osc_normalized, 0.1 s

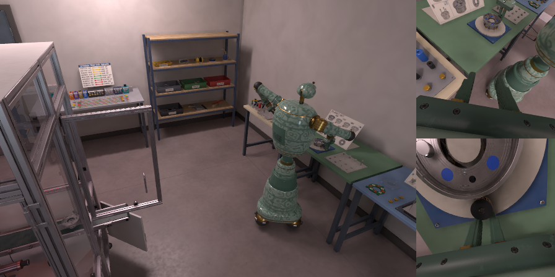R 427 -70 881, 0 2 -100, 100 -3 0, 15. L 184 464 1078, 38 -66 -65, -86 -51 0, 40. Base. Camera -1528 -1557 2198, 35 80 -49, 92 -40 0

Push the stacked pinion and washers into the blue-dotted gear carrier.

[0.001, 0.041, 0.003, 0.000, 0.000, 0.000, 0.73, 0.000, 0.000, 0.000, 0.000, 0.000, 0.000, 0.27, 0.000, 0.000, 0.000]
